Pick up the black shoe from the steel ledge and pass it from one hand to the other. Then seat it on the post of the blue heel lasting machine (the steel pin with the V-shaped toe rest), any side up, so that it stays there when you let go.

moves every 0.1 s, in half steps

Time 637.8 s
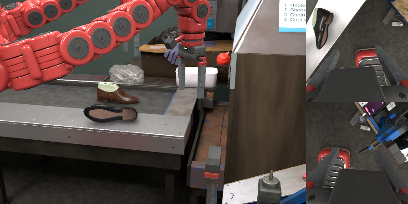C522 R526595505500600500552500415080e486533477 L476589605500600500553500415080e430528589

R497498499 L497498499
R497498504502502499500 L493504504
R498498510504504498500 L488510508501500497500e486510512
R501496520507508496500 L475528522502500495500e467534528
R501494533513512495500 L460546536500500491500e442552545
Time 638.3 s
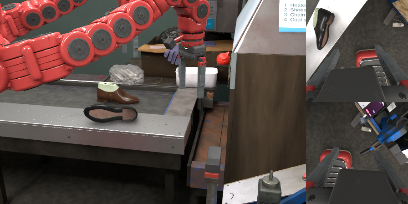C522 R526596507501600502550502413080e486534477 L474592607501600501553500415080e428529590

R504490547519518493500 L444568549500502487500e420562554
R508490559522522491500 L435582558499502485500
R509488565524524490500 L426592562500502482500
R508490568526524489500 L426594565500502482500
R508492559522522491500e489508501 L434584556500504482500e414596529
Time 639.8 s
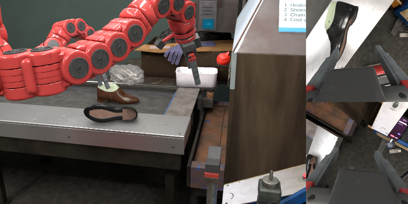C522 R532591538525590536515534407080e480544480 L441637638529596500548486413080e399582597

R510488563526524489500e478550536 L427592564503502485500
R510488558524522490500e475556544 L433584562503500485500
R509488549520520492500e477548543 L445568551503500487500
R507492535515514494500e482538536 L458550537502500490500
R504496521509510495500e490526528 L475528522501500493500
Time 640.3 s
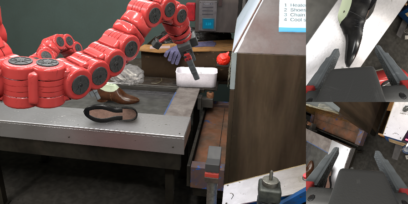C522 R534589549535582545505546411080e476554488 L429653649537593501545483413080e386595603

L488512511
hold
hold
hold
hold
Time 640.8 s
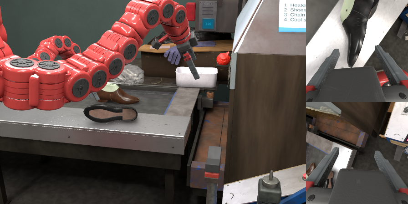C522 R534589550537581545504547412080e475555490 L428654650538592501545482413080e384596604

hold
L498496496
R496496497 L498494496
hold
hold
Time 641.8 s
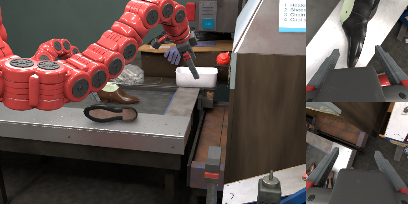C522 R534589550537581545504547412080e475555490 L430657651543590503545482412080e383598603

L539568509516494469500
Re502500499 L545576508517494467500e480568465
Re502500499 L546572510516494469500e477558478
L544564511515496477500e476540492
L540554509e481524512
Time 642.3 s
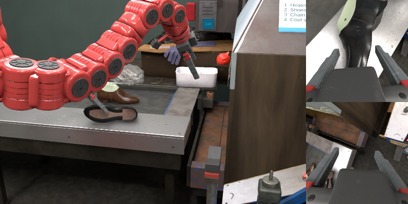C522 R534589549537581545504547412080e474555490 L439672653559580513544482412080e379610598

L533542508505498493500e484510526
L523528506e488500524
R499498498 L513516504e492498520
L507508501e494496510
L502502499
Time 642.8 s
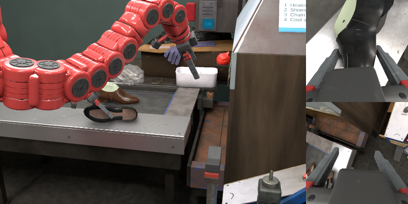C522 R534589549537581545504547412080e475555490 L443678654561578514544482412080e377611603

hold
R497498499 L499498498502500499460
L499496498502500499460
L499496498500500500460
L499498498500500500460
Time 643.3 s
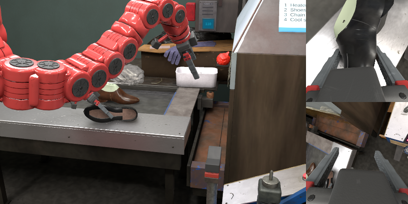C522 R534589550537581545504547412080e475555490 L443678654561578515544482412071e377611602

L499498498500500500490
L499498498500500500490
L499498498500500500490
hold
hold
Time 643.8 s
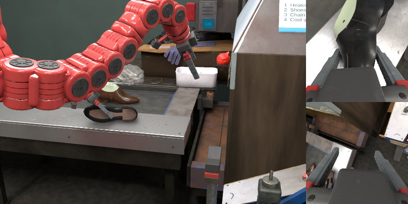C522 R534589550537581545504547412080e475555490 L443678654561578514544482412070e377611603

hold
hold
L501488497
L504476494
L508452489499500498500
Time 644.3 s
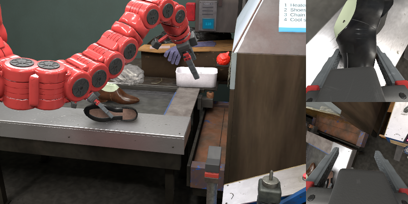C522 R534589550537582545504547412080e475555490 L444677654560578514544482412070e377611602

L512428485498500496500
L518406482496500497500
L524396476494498496500
R498498496 L536400461491498496500
Re502500499 L550408448488498495500e552470469
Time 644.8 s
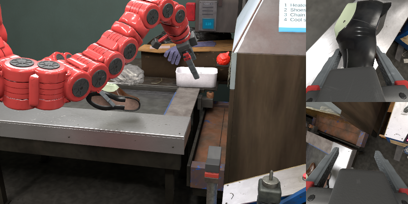C522 R534589550537581545504547412080e475555490 L448660649561578511544478413070e385606596

Re503500496 L566420432486498494500e555480467
L581430416481500494500e557482466
Re504500498 L589438407480498492500e555484463
Re503500501 L591440402478498491500e552482462
Re501500502 L590438400478498491500e549480464
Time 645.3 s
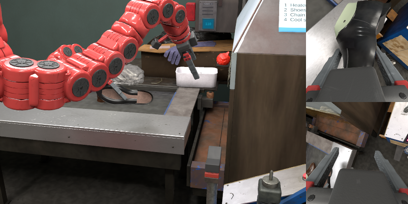C522 R534589550537581545504547412080e475555489 L464648631563577501545465418069e397602587

Re503500501 L589438398478500491500e546484467
L588440401478498491500
L590444400477498490500e543484474
Re506502504 L590444400478498491500e539482475
Re503502505 L588444399478500491500e538486478
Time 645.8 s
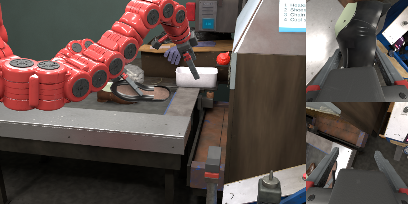C522 R534589549537581545504547412080e475555489 L483638611566574489544450426069e406598580

L588442401478498491500e539482480
L587442402478498491500
L587444402477498490500
L585444398477500490500e537482488
L585444398477500490500e534478492
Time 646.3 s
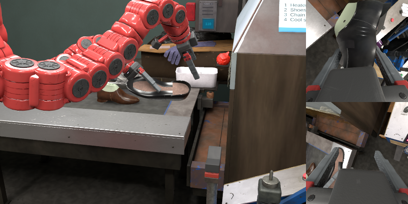C522 R534589549537581545504547412080e474555490 L501627591569569478543437435069e414593577

L587440402477498490500
L586442400478498491500
L585440403477498490500
L581444400476498492500
L581442404477498490500
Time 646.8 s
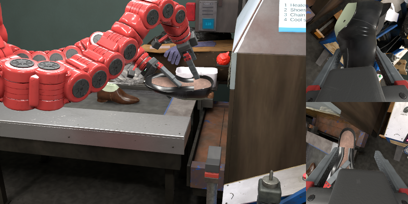C522 R534589549537581545504547412080e474555490 L520617570572561469541425448069e422584577

L576444412478498491500
L568448422482498491500
L551462442486498494500
L534468460490498494500
L515482481
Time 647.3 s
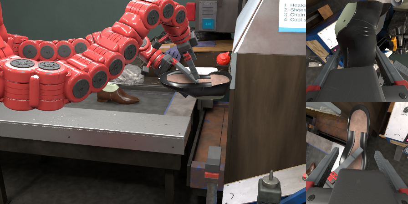C522 R534589549537581545504547412080e474555490 L533610556574555462539418457069e431576576

hold
hold
hold
L496494500500500496500
hold
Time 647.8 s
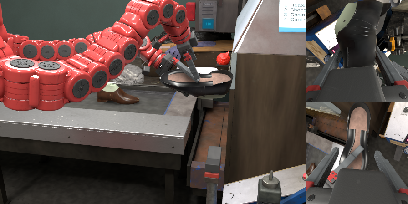C522 R534589549537581545504547412080e474555490 L533610556575554462538418458069e432575575

hold
L497492499501500497500
hold
hold
L496492500
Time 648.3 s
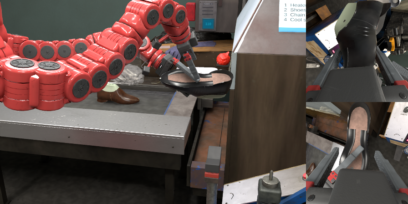C522 R534589549537581545504547412080e474555490 L533609556575554462538418458069e432576575

hold
hold
R500504504 L496492500
R505512509e508514516
R514530518e513526525
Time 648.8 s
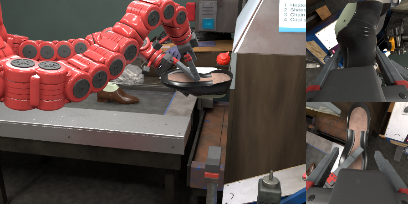C522 R535591550536581545504547412080e475556490 L533609556575554462538418458069e432576575

R521544528
R529560535500500500500
R531568538
R531568538
R528566537
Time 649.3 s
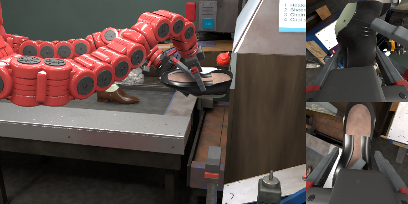C522 R541604558535582545504547412080e479560495 L533609556575554462538418458069e432576575

R524556533
R518548527
R514530518
R508518512
hold
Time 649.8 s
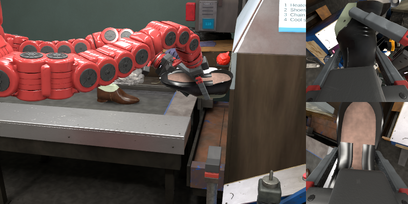C522 R545613562536582545504547412080e482562498 L533609556575554462538418458069e432576575

hold
hold
R497496499500500500460
R497496499500500500460
R496496500500500500460
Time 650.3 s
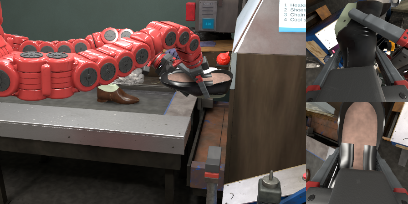C522 R545613563536582545504547412069e482561499 L533609556575554462538418458069e432576575

R495498498500500500490
R496498497500500500490
R496498497500500500490
hold
hold
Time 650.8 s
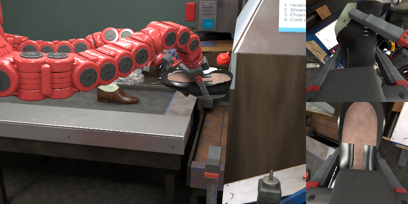C522 R545613563536582545504547412069e482562499 L533609556575554462538418458069e432576575

hold
R496496500
hold
hold
L497494499501500497511
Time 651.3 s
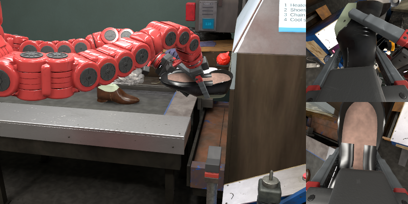C522 R545613563536582545504547412069e482561499 L533609556575554462538418458069e432576575

hold
hold
L496500500500500500500
L493496499
L487492502
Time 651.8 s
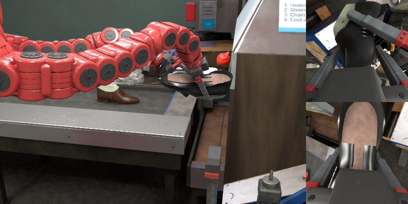C522 R545613563536582545504547412069e482562499 L533609556575554462538418458080e432576575

R502496495 L475484508
R509502491 L461474516
R521508476498502501500 L445464524e463506508
R534514456496504500500 L433456528e458506506
R541514427491506500500 L428446535e462510497
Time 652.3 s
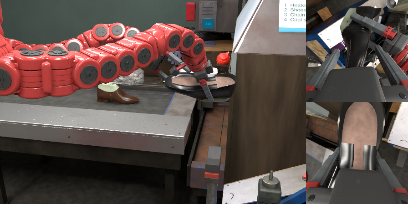C522 R549616559536582544503546411069e484561498 L524602560576554463538418458080e426577575

R541506400487508500500 L424448532e476522483
R540496376480510501500 L427450533e489524483
R533486362476512501500 L432458526e493518490
R528480353472514503500e517462451 L444466522
R523476349472514503500 L459470517
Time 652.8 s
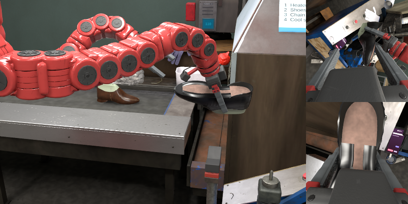C522 R557616533538588528495532405069e488559488 L511593567576553463538417458080e422581571

R524474346472514503500e516452449 L473480509e496492513
R523474344470514502500 L484490504
R522476350470514502500
R519476362472514503500e514472466 Le500498509
R515478384479512502500e515492477 Le499500507
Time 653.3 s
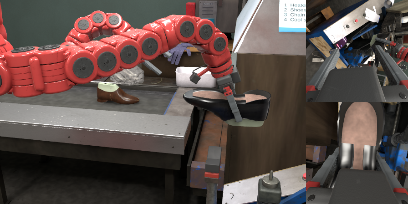C522 R563612503539592507486513402069e490551477 L509592568575554462538418458080e421580572

R509478417485508501500
R502482447489506501500
R500486473
hold
R496492497 L497498499
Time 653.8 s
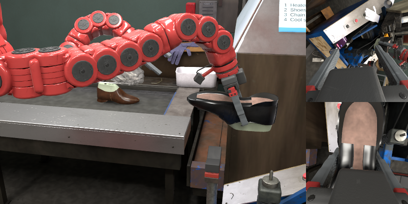C522 R564611494538592500482507402069e491551474 L509592568575554462538418458080e421580572

hold
hold
hold
L496496500
R495490503
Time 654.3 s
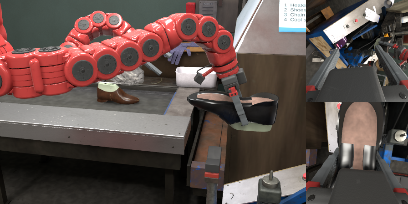C522 R564611494538592500482507402069e491551475 L509592568575554462538418458080e421580572

L494498501
R493490504
hold
hold
hold
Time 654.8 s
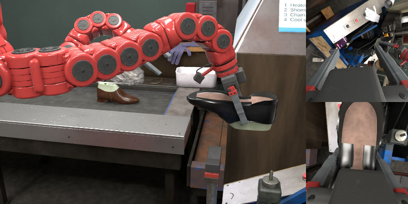C522 R564610494538592500482507402069e491551475 L508592568575554462538418458080e421581572

R496492488
R496492475498500501500
R497492450496502502500
R498494427494502501500
R499496402492504502500
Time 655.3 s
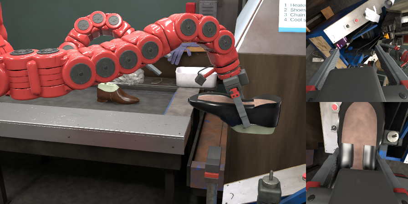C522 R564610486538592498481505402069e491551471 L508592568575554462538418458080e421581572

R499498388492504502500
R498502382492504502500
R499508388494504501500
R500516399494502501500
R499524415e502516452
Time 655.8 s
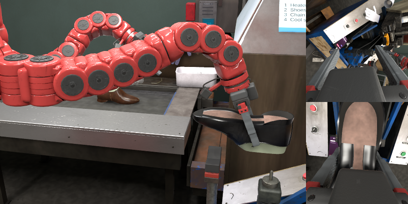C522 R565613463537593492479500402069e491555459 L508592568575554462538418458080e421581572

R498528438e501518463
R497528459500502500500e501514475
R495522478
R495514489
hold
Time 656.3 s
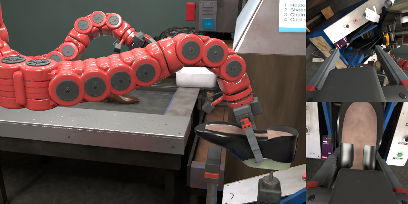C522 R565619456537593492478500402069e491559453 L508592568575554462538418458080e421581572

hold
hold
hold
R496496500
R496500502
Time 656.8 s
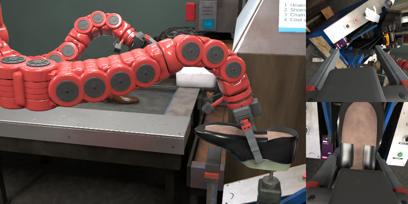C522 R565620456537593492478500402069e491559453 L508592568575554462538418458080e421581572

R496506502
R496508502
R496508500
R496506500
R494506501
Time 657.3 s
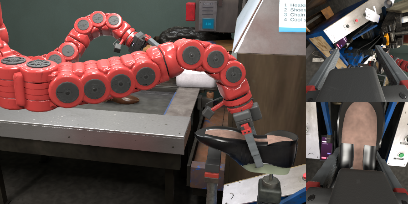C522 R566623456537593492478500402069e491561453 L508592568575554462538418458080e421581572

R494506501
R494508501
R496508500
R496508500
R496506500
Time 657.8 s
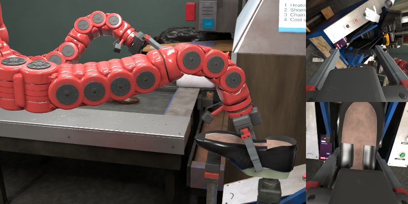C522 R566626456537593492478500402069e491562453 L508592568575554462538418458080e421581572

R494506501
R494506501
R496506500
R496504500
R498500501
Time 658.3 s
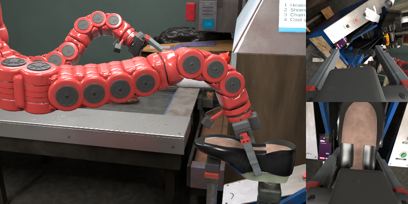C522 R565629456537593492478500402069e490564453 L508592568575554462538418458080e421581572

R496498502
R496498502
R496500500
R496502500
R496504500
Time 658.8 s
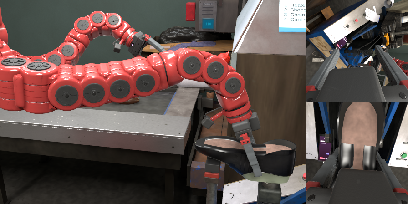C522 R565629456537593492478500402069e491565453 L508592568575554462538418458080e421581572

R496494500
hold
hold
hold
hold
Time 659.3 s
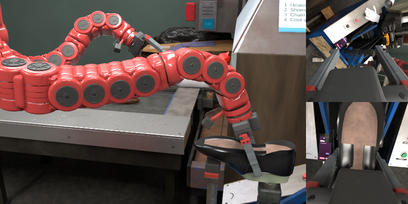C522 R565629456537593492478500402069e491565453 L508592568575554462538418458080e421581572

R496492500
hold
hold
hold
R496496502500500500512
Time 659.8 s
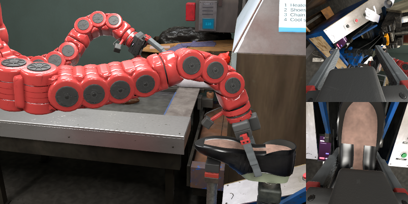C522 R565629456537593492478500402069e490565453 L508592568575554462538418458080e421581572

hold
hold
hold
R496496500
R494488501
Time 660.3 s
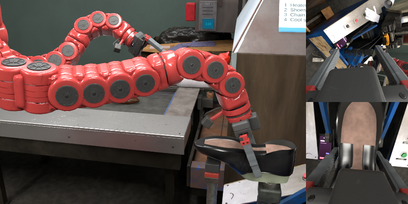C522 R565629456537593492478500402080e491565453 L508592568575554462538418458080e421581572

R489474501
R479452504
R471432504
R462412508
R459400508
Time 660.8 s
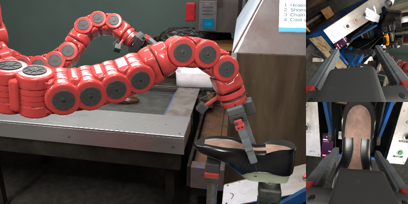C522 R561617457537592492478500402080e487562453 L508592568575554462538418458080e421581572

R456402511
R460410509
R468432507
R478452505
hold
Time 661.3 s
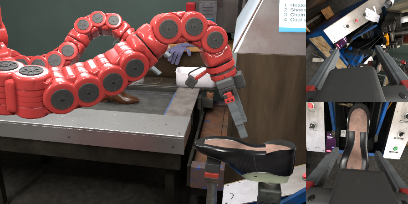C522 R555602458537592492478500402080e484556455 L508592568575554462538418458080e421581572

R492488502
hold
hold
R497496499
hold
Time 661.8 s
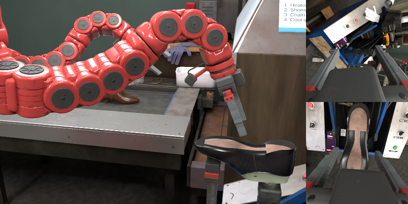C522 R554602458536593492478500402080e484555455 L508592568575554462538418458080e421581572

hold
hold
hold
hold
hold
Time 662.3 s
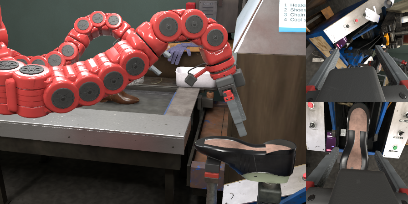C522 R554602458536593492478500402080e484555455 L508592568575554462538418458080e421581572

hold
hold
hold
hold
hold
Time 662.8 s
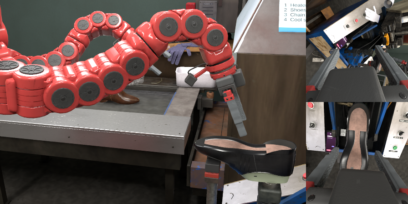C522 R554602458536593492478500402080e484555455 L508592568575554462538418458080e421581572

hold
hold
hold
hold
hold
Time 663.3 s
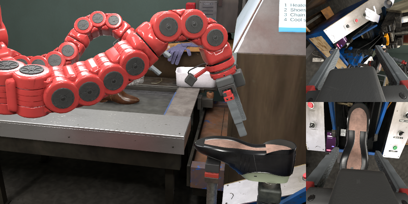C522 R554602458536593492478500402080e484555455 L508592568575554462538418458080e421581572

done
